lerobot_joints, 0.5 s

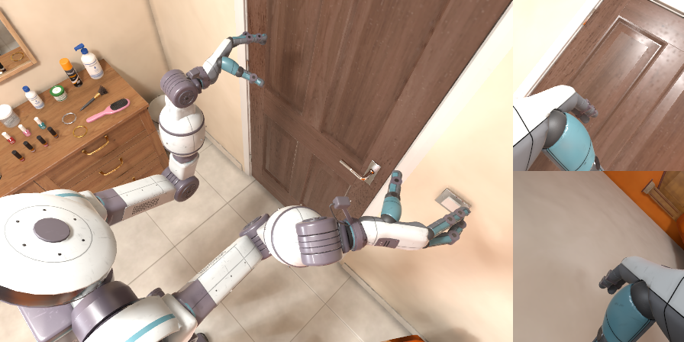R joints 81 -8 22 125 -26 -88 60, 696 -423 1558, 99 11 -12, 12 -99 5, 119, tips 21 -14 152, 30 130 154, 6 130 155. L joints 66 3 1 122 10 -81 69, 770 158 1480, 72 -66 -21, -69 -67 -27, 119, tips 21 13 152, 30 -130 154, 6 -130 154. Torso joints 520. Camera 229 -407 2215, 33 36 -87, 73 -68 0
{"right_j1.pos": 81.1, "right_j2.pos": -7.9, "right_j3.pos": 22.4, "right_j4.pos": 124.7, "right_j5.pos": -26.4, "right_j6.pos": -88.5, "right_j7.pos": 60.0, "right_grip.pos": 100, "right_thumb_x.pos": 21.3, "right_thumb_y.pos": -13.6, "right_thumb_z.pos": 151.9, "right_index_x.pos": 29.9, "right_index_y.pos": 129.6, "right_index_z.pos": 153.6, "right_middle_x.pos": 5.8, "right_middle_y.pos": 130.3, "right_middle_z.pos": 154.5, "left_j1.pos": 66.3, "left_j2.pos": 2.6, "left_j3.pos": 1.4, "left_j4.pos": 122.0, "left_j5.pos": 10.3, "left_j6.pos": -81.4, "left_j7.pos": 68.9, "left_grip.pos": 100, "left_thumb_x.pos": 21.4, "left_thumb_y.pos": 13.5, "left_thumb_z.pos": 151.9, "left_index_x.pos": 29.9, "left_index_y.pos": -129.6, "left_index_z.pos": 153.6, "left_middle_x.pos": 5.8, "left_middle_y.pos": -130.1, "left_middle_z.pos": 154.5, "t1.pos": 519.7}

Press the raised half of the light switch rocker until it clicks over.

{"right_j1.pos": 81.2, "right_j2.pos": -7.8, "right_j3.pos": 22.4, "right_j4.pos": 124.7, "right_j5.pos": -26.4, "right_j6.pos": -88.5, "right_j7.pos": 60.0, "right_grip.pos": 76, "right_thumb_x.pos": 97.7, "right_thumb_y.pos": 64.4, "right_thumb_z.pos": 132.4, "right_index_x.pos": 35.1, "right_index_y.pos": 166.6, "right_index_z.pos": 131.2, "right_middle_x.pos": 5.8, "right_middle_y.pos": 168.5, "right_middle_z.pos": 143.5, "left_j1.pos": 66.4, "left_j2.pos": 2.6, "left_j3.pos": 1.3, "left_j4.pos": 122.0, "left_j5.pos": 10.2, "left_j6.pos": -81.5, "left_j7.pos": 68.9, "left_grip.pos": 100, "left_thumb_x.pos": 21.3, "left_thumb_y.pos": 13.5, "left_thumb_z.pos": 151.9, "left_index_x.pos": 29.9, "left_index_y.pos": -129.5, "left_index_z.pos": 153.6, "left_middle_x.pos": 5.8, "left_middle_y.pos": -130.1, "left_middle_z.pos": 154.5, "t1.pos": 519.7}
